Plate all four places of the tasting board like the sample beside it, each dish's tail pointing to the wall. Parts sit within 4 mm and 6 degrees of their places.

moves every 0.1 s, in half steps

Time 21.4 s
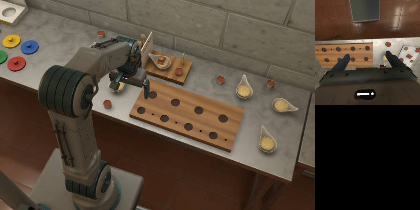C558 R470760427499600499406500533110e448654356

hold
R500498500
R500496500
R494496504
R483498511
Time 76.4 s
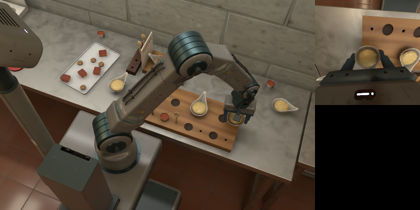C558 R568801423501600500404501527071e517674400

R448522535500522500500
R471524519500514500500
R486518509
R495510502502502501500
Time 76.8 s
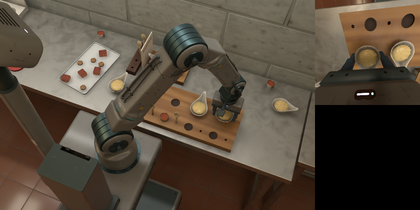C558 R561806428500600500407500538071e515675406

R499506502
R500502500
hold
hold
hold
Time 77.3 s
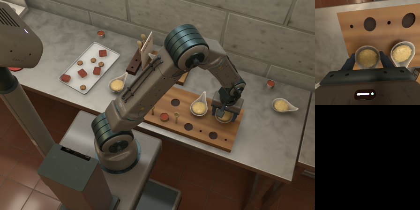C558 R560807428500600500408500538071e516675405

hold
R500502500500502500500
R501506503
R501508503
R500508500
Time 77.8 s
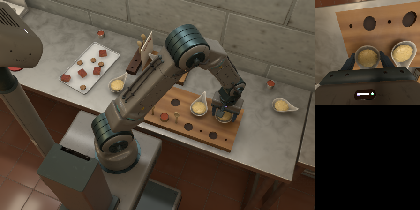C558 R561808429500600500408500539071e516676406

R500508500
R500510500
R500510500
R500506500
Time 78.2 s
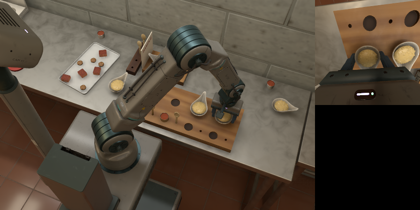C558 R561810429500600500408500539071e518677407

R500504500
R500502500
hold
hold
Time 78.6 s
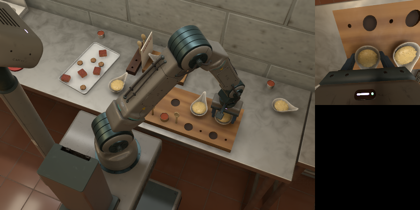C558 R561811429500600500408500539071e518678407

R500500500500500500514
hold
hold
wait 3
R498492499
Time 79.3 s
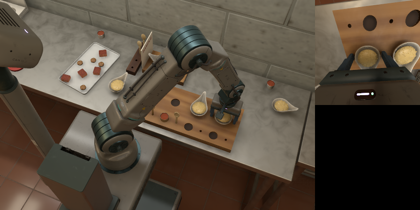C558 R561811429500600500408500539085e518678407

R498480499
R500454500500502500500
R504432500500504500500
R523428496500516500500
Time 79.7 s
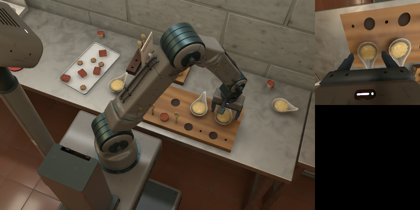C558 R561800429500600500409500541085e513673404

R545436494500534500500
R577458496499558502500
R600478498500576500503
R612494505500586500500
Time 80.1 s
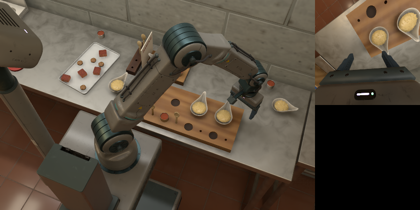C558 R579792428500600500437500578088e514674406

R613500512500590500500
R613504523500590500500
R609510534501590498500
R605518543501590498500
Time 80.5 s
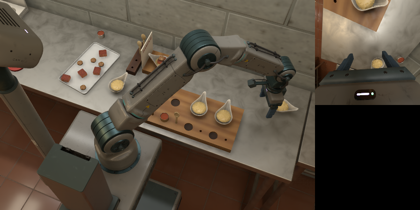C558 R603793434499600500499500600088e526689415

R601526550501586498500
R587530551501576498500
R572530547501564498500
R548526536501546496500
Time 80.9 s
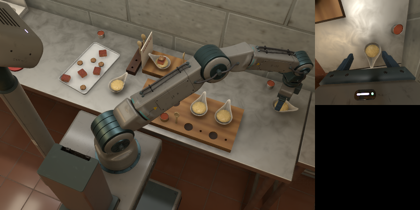C558 R620799444499600499550501587088e538713422

R530520522501528498500
R515510512501512498500
R505504504501504498500
hold
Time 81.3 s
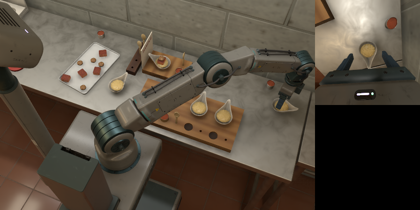C558 R623802446500600500558500582088e541721422

R500500500
hold
hold
R501506498
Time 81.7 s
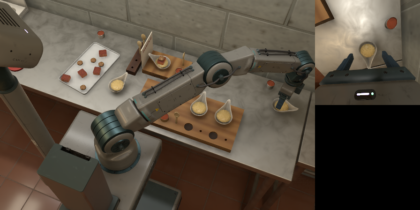C558 R623802446500600500557500582088e541721422

R503516499
R504532500
R502546501
R500552500
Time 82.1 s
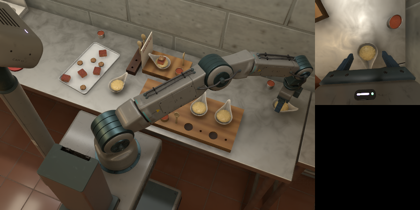C558 R623810446500600500557500582088e542725423

R500546500
R501536498
R501526498
R500516500
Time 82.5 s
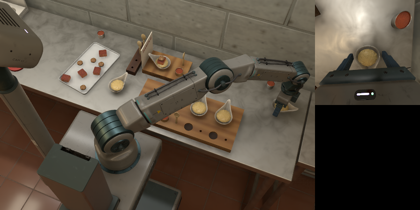C558 R623817446500600500557500582088e543729423

hold
hold
R500500500500500500479
R500500500
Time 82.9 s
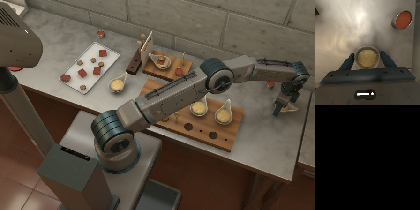C558 R623817446500600500557500582071e543730423

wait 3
R500500500500500500495
hold
hold
R500494500500500500506
R495488502500498500500
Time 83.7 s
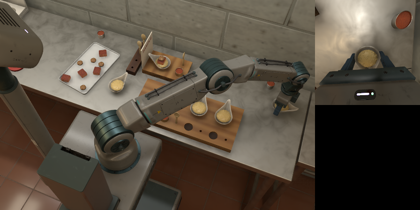C558 R623817446500600500557500582071e543730423

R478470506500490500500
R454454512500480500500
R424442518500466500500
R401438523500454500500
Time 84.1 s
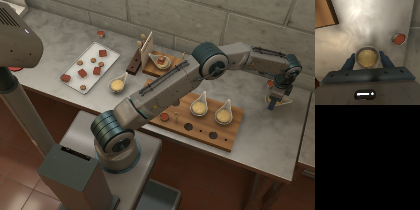C558 R611807449500600500541500591071e537714426

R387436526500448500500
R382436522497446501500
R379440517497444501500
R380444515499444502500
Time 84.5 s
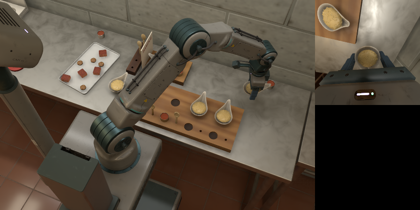C558 R586794453501600500501500600071e520689426

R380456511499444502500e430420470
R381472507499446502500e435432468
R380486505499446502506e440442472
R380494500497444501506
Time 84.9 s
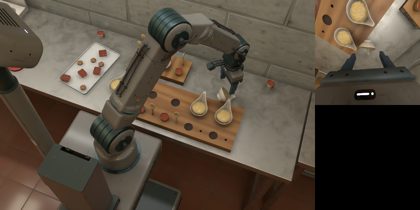C558 R561789455500600500462500592068e505674420

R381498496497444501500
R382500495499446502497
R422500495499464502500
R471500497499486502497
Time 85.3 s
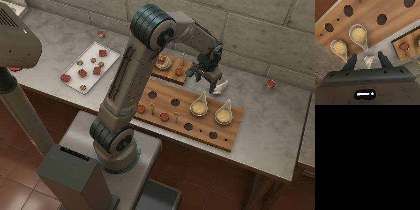C558 R541788454501600500434501575062e494666415

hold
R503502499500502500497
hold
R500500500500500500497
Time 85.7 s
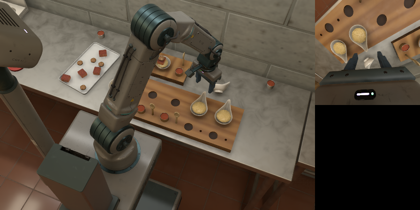C558 R541789453500600500435500576056e494666415

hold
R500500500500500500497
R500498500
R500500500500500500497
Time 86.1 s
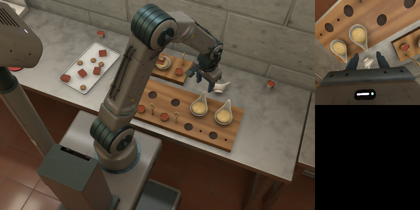C558 R541789454500600500435500576050e494666415

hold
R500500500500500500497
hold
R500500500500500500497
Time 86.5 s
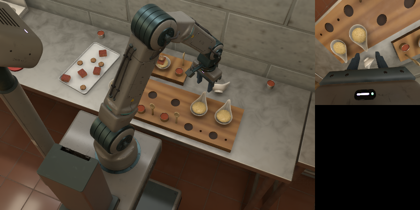C558 R541789453500600500434500576044e494666415

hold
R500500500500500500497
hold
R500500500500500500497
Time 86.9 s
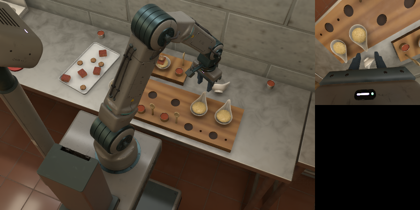C558 R541789454500600500434500576038e494666415

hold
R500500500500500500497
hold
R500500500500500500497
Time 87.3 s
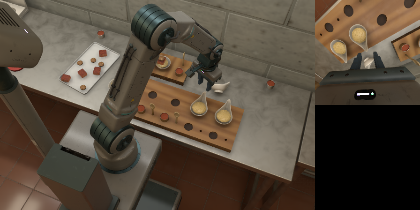C558 R541789454500600500434500576032e494666415

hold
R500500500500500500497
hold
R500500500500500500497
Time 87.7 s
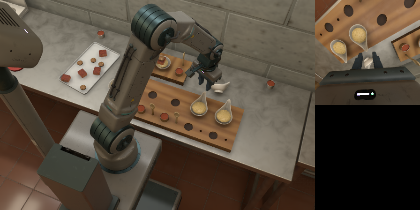C558 R541789454500600500434500576026e494666415

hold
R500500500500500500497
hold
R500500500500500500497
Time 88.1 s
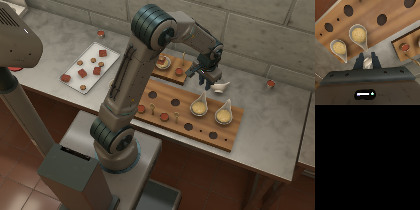C558 R541789454500600500434500576020e494666415

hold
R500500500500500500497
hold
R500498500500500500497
